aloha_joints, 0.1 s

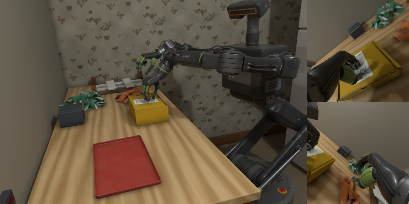R joints 96 82 -78 126 52 -56 54, 503 -324 175, 50 2 -86, 86 3 50, 31, tips 15 24 124, 23 70 125, 6 70 125, -10 40 66, -21 39 60. L joints 102 4 -93 78 66 -72 70, 561 -102 90, 5 -5 -100, -98 18 -6, 18, tips 16 -32 124, 21 -66 126, 4 -63 125, -13 -64 122, -28 -66 110. Torso joints 229. Base. Camera 970 933 456, -36 -87 -33, -91 40 -8
[1.776, 0.065, -1.619, 1.356, 1.146, -1.254, 1.223, 0.19, 0.016, -0.032, 0.124, 0.021, -0.066, 0.126, 0.004, -0.063, 0.125, -0.013, -0.064, 0.122, -0.028, -0.066, 0.110, 1.669, 1.429, -1.356, 2.198, 0.900, -0.984, 0.935, 0.32, 0.015, 0.024, 0.124, 0.023, 0.070, 0.125, 0.006, 0.070, 0.125, -0.010, 0.040, 0.066, -0.021, 0.039, 0.060, 0.229, 0.000, 0.000, 0.000]

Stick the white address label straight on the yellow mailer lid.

[1.775, 0.106, -1.614, 1.379, 1.161, -1.265, 1.201, 0.22, 0.015, -0.030, 0.125, 0.022, -0.066, 0.127, 0.004, -0.065, 0.127, -0.013, -0.064, 0.122, -0.028, -0.066, 0.110, 1.670, 1.428, -1.355, 2.196, 0.900, -0.983, 0.935, 0.32, 0.015, 0.024, 0.124, 0.023, 0.070, 0.125, 0.006, 0.070, 0.125, -0.010, 0.040, 0.065, -0.021, 0.039, 0.060, 0.228, 0.000, 0.000, 0.000]
